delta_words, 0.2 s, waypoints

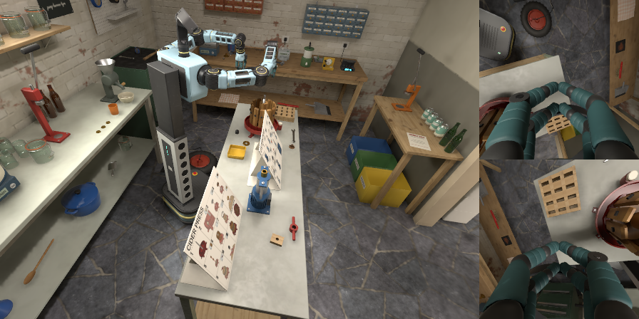R 266 683 1722, 12 97 23, -40 26 -88, 0, tips 19 -6 130, 19 7 131, -19 7 131, -19 -6 131. L 50 683 1819, 9 97 24, 39 -26 89, 0, tips 19 5 130, 19 -8 131, -19 -7 131, -19 7 131. Base. Camera 1022, 4 66 75, 100 -6 0

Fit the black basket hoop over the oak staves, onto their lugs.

R left 9 up 2 away 7 tipleft 1t500502499i500497499m500496498r500503499 L right 3 up 1 near 1 tipright 1t500498499i500504498m500504498r500495498 B485486472
